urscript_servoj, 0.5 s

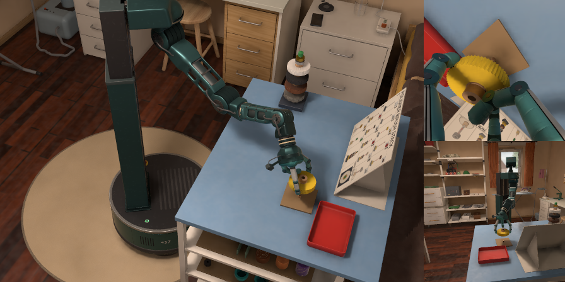R joints 49 56 55 -27 -68 -127, 494 -530 96, 24 -17 -96, 12 98 -14, 80, tips 0 -64 154, -19 -11 99, -51 30 155. Torso joints 539. Base. Camera 2 -1736 1545, 10 70 -70, 99 -14 1
servoj([0.8530, 0.9736, 0.9592, -0.4735, -1.1881, -2.2185])
rq_move(117)
set_thumb([0.000, -0.064, 0.154])
set_index([-0.019, -0.011, 0.099])
set_middle([-0.051, 0.030, 0.155])
set_torso([0.539])
set_base([0.000, 0.000, 0.0000])

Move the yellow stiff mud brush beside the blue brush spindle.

servoj([0.8534, 0.9697, 0.9533, -0.4748, -1.1790, -2.2141])
rq_move(143)
set_thumb([0.000, -0.056, 0.155])
set_index([-0.018, -0.011, 0.099])
set_middle([-0.039, 0.023, 0.155])
set_torso([0.588])
set_base([0.000, 0.000, 0.0005])
